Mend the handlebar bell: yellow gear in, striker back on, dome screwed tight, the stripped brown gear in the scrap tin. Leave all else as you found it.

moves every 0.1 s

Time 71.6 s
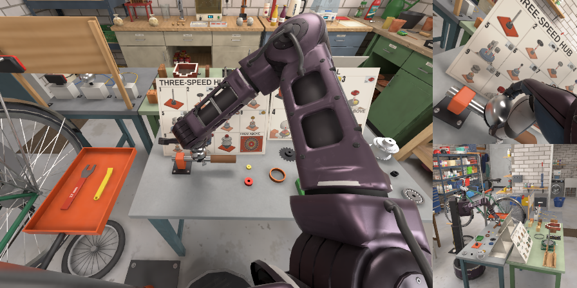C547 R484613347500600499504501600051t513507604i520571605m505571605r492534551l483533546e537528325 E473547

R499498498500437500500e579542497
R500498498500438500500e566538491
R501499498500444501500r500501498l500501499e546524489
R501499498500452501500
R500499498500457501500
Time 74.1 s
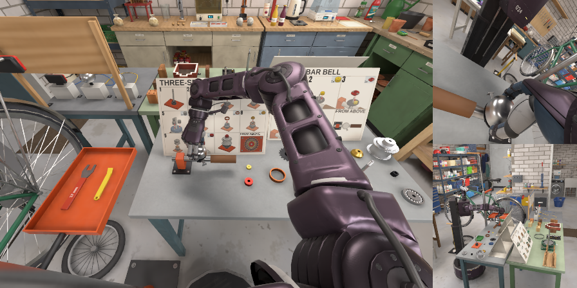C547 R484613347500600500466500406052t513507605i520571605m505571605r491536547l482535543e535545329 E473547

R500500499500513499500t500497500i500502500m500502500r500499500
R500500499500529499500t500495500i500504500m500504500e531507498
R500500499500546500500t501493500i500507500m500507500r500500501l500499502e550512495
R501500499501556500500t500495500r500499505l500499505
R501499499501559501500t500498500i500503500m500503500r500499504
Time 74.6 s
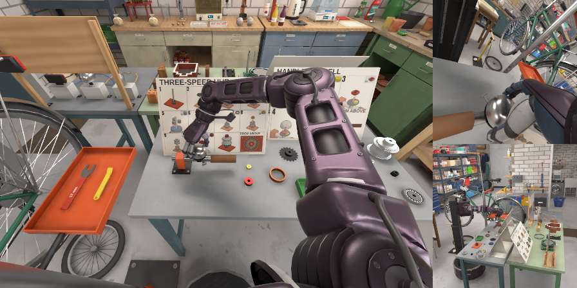C547 R484613347501600500423501436066t513500605i520578605m505578606r491535549l482534545e550547327 E473547

R499498498500559501500l500500502e541488487
R499499498500557501500r500500502l500500501
R498499498500546501500l500500501
R498499498500533501500
R499499498500525501500r500500502l501500501e491470496
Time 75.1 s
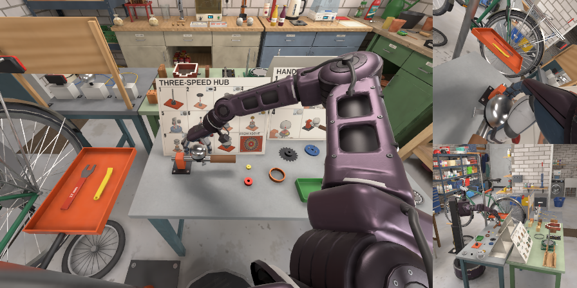C547 R484613347501600500401501512066t512500605i520579605m505579606r492534553l481534548e560537323 E473547

R500499498500523500500l501500501e488474497
R500499498500523500500r500500502e494487498
R499500497499527499500l500500501e509511500
R499500498500535500500r500500501e518534502
R500499501501542500500e516537503
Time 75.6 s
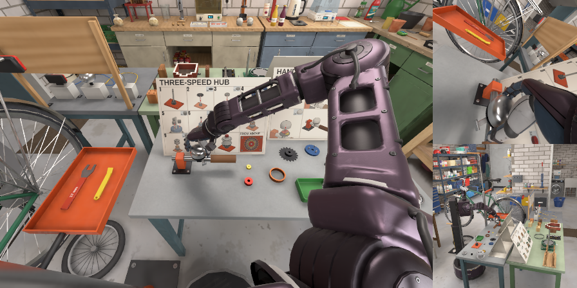C547 R484613346501600499415502552066t512500605i520579605m505579606r492534555l482533549e560536322 E473547

R500498502502549501500l500499501
R499499501501555500500
R498499499501558500500e463501512
R498500499500560500500e449489512
R498500499500560499500e435472507
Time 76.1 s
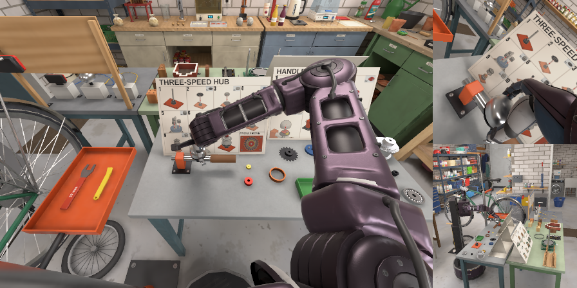C547 R484613347499600499486501599066t512500605i520579605m505579606r492534555l482533550e550542327 E473547

R499500499500559499500e429463500
R500499499500559498500e427462492
R501498499500560499500e430467486
R500498499500561499500e435474482
R500498499501558499500e445485483
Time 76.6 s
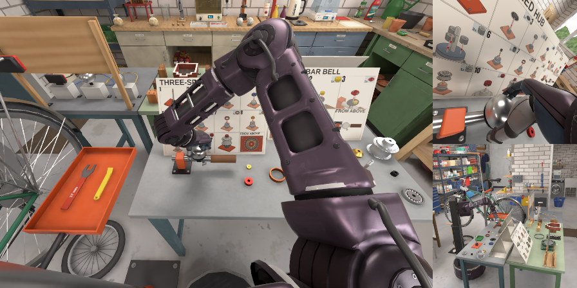C547 R484613347499600499574501567066t512500605i520579605m505579606r492534555l482533550e519527324 E473547

R499498499500540499500
R499498499500519500500
hold
R500499499
hold
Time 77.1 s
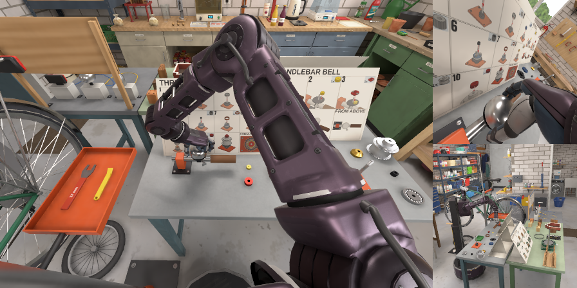C547 R484613347499600500593501537066t512500605i520579605m505579606r492534555l482533550e511526321 E473547

Rt500504500i500495500m500495500
hold
R499499499500499500500t500504500i500495500
Rt500504500i500495500m500495500
R499499499500498500500t500504500i500495500m500495500
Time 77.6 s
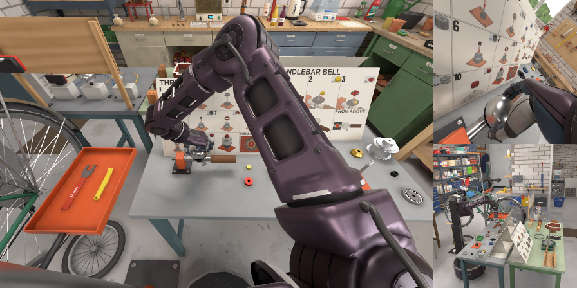C547 R484613347500600500593501538056t513504605i520573605m505573606r492534555l482533550e511526321 E473547

R499499499500498500500t500504500i500495500m500495500
R499499499500497500500t500502500i500499500m500499500
R499499499500496500500t500509500i499496500m500496499r500500499l501500499
R499500499500491500500t501516499i499493500m500493498r500500497l501500498e500494497
R499500499501482500500t501518498i499491499m500491498
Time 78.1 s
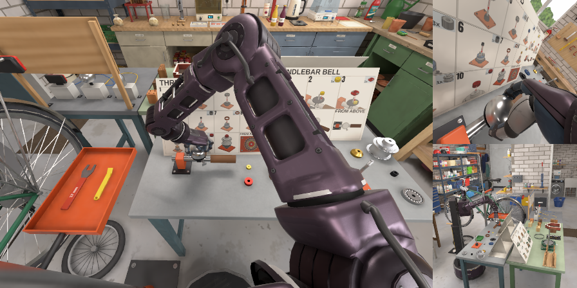C547 R484613347500600499590501544052t513506605i520571605m505571605r492534554l482533549e511525321 E473547

R500499498501469500500t501519498i499489499m500490498l501500498
R500499499500454500500r500500498l501500498
R500499499499444500500r500500498e541497508
R500499498500438500500r500500498l500500498e563514516
R500499498500437500500e578528517
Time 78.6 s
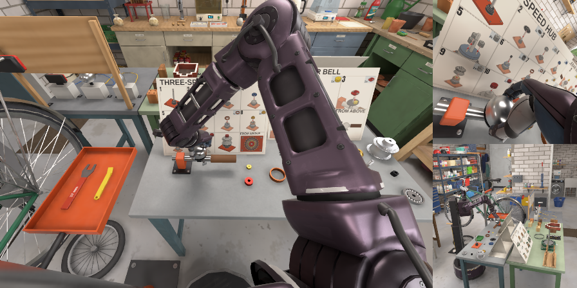C547 R484613347500600499536501593051t513507605i520571605m504570605r492534551l483533547e525523323 E473547

R500499498500437501500i500490499r500500498l500500498e583537511
R499499498500437501500e582540502
R500499498500437501500e574543495
R500499498501441501500t500518498r500501498l500501499e559533490
R501499499501448501500
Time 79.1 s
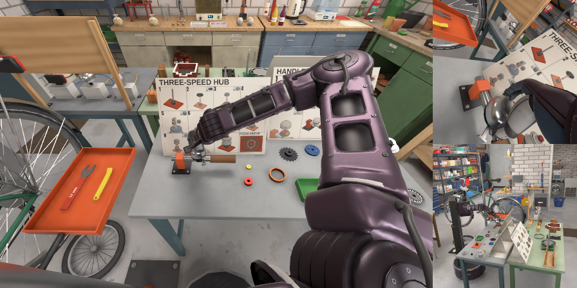C547 R484613347501600499439501580051t513507605i520571605m504571605r492534549l482533545e559540323 E473547

R500499498500454501500e517497493
R500498499499458500500e504493497
R500498500500462500500e504503499
R500498500500466501500m501489498r500501499l500501499e505519501
R500498499500466501500
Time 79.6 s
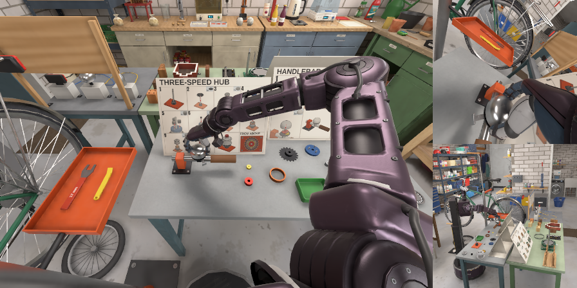C547 R484613347501600501403501523051t513507605i520571605m505571605r492535548l482534544e563541322 E473547

R500498500499461500500
R500498499499453500500
R500498499499446500500
R500498499499441501500
R500497499499443501500e457510512
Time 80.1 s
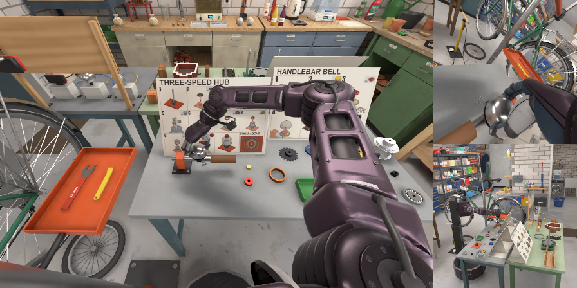C547 R484613347501600501414501448051t513507605i521571605m505571605r492535547l482535543e556553326 E473547

R500497498499452501500
R500498498500462500500
R499498497500467499500
R500498498500474499500e457460502
R500497500500485499500
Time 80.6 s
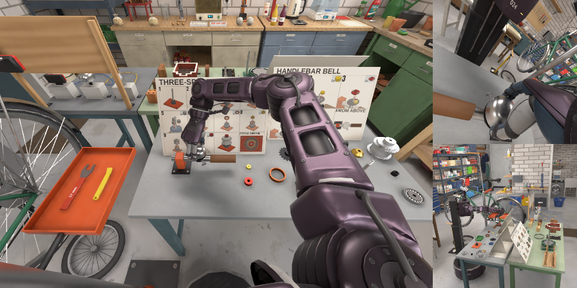C547 R484613347500600500463500407051t512506604i521570605m505570605r492535547l482535543e536548329 E473547

R500497500
hold
hold
R500498499500501500500t501515499i499492500m500492499r499501500
R500499499500503500500t501506500i500497500m500497500r500501500
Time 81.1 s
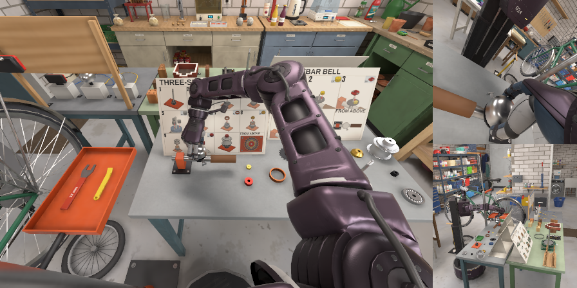C547 R484613347500600500467500406051t512507604i521571605m505571605r492535547l482535543e534545329 E473547

R500499499500507500500t500499500i500501500m500501500r500499500
R500500499500513500500t500497500i500503500m500503500r500499500
R500500499500529500500t500495500i500504500m500504500e533507498
R500500499500546500500t501493500i499508500m500507500r500499502l500499502e551512495
R501499499500557500500t501495500i499505500m500505500r500499505l500499504
